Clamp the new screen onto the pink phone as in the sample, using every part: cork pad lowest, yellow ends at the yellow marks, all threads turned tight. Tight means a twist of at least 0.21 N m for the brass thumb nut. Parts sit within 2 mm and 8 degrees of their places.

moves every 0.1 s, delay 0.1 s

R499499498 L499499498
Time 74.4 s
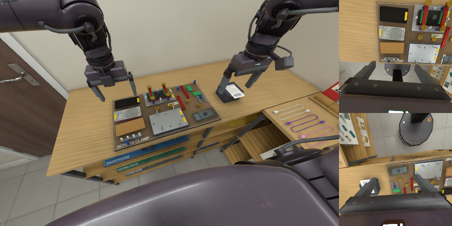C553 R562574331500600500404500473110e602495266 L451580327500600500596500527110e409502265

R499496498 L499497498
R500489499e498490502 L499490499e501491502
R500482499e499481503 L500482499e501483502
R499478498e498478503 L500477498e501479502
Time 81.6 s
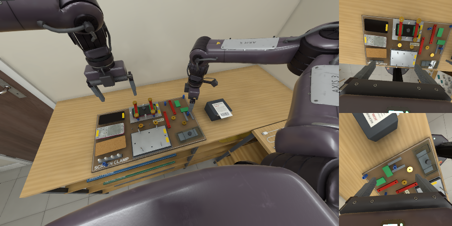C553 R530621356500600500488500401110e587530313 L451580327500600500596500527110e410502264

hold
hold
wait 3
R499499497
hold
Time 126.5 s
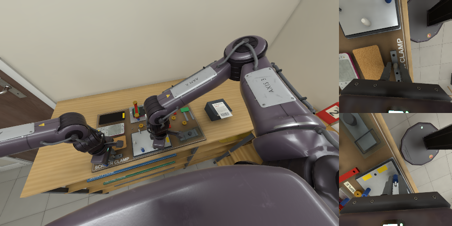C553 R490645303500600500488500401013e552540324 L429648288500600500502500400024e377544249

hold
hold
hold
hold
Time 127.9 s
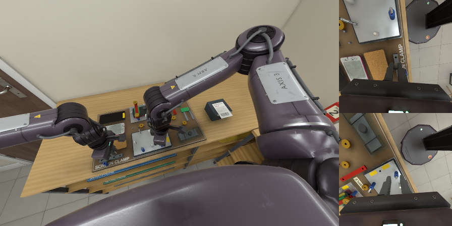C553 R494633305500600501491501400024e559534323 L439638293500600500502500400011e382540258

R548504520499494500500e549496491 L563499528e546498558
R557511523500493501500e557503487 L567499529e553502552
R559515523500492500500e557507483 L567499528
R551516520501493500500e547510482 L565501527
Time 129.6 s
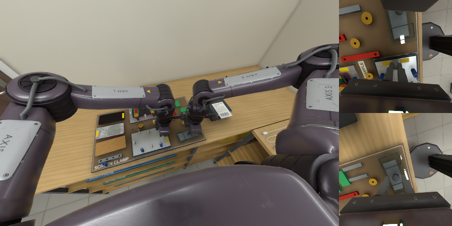C553 R529643319500600500507500400034e594540311 L494644318500600500502500400011e431546292

hold
hold
hold
hold
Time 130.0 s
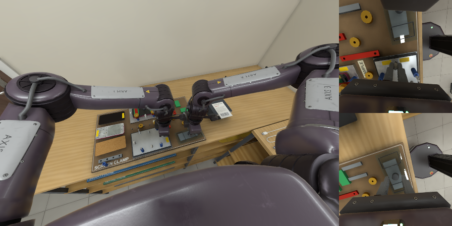C553 R529643319500600500507500400034e593540311 L494644318500600500502500400011e431546292

L500500498
L500501498
L500503499
L499503499
L499503499
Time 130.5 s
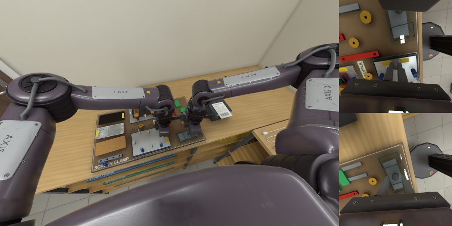C553 R529643319500600500507500400034e594540311 L494645318500600500502500400011e431547292

L499505498
L499506498
L499506498
L499506499
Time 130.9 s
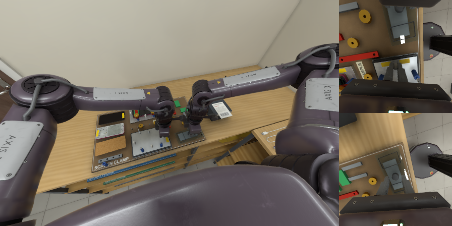C553 R529643320500600500507500400034e593540311 L494647318500600500502500400011e431547292

L499507499
L499508499
hold
L499504498
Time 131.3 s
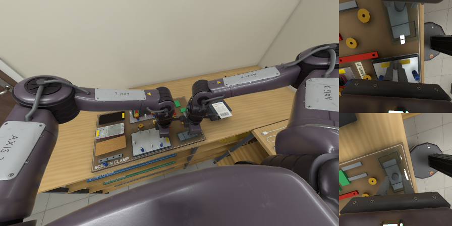C553 R529643320500600500507500400034e594540312 L494647318500600500502500400011e432548293

L499501498500500500510
L499500498
hold
hold
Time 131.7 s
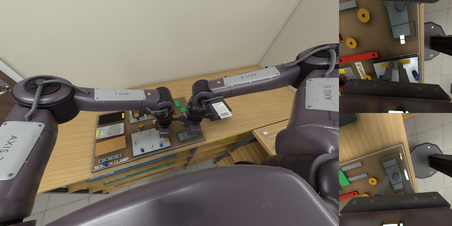C553 R529643319500600500507500400034e593540311 L494647318500600500502500400021e431548292

hold
hold
L500498499
L500494499
L499488499
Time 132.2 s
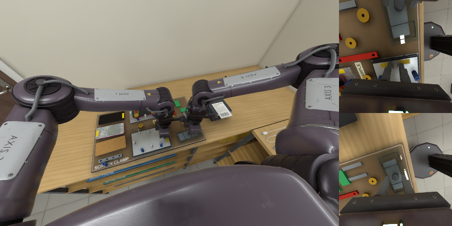C553 R529643319500600500507500400034e594540311 L494647318500600500502500400021e431547292

L498475499e500483499
L496466498500499500500e498470497
L488470496500498500500e489473494
L476479494500497500540
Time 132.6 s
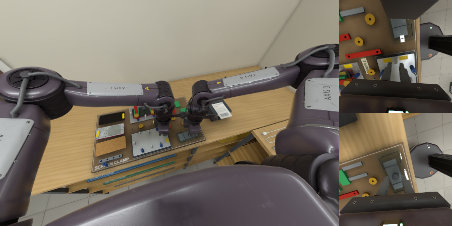C553 R529643319500600500507500400034e593540311 L493636317500600500503500400021e428538291

L457489491500496500540
L442497488500494500540
L433500486500493500540e446497474
L430502485500493500540e446497467
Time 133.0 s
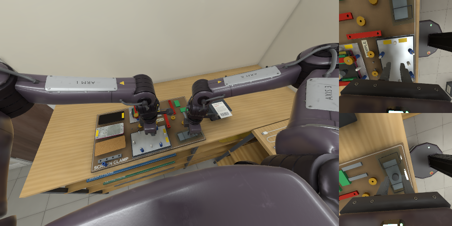C553 R528642319500600500507500400034e593539311 L472631314500600501511501401040e407534282

L429507484500493500533e449501462
L430513485499493500500e453506459
L430519486499493500500e459509458
L432523485500493501500e466512459
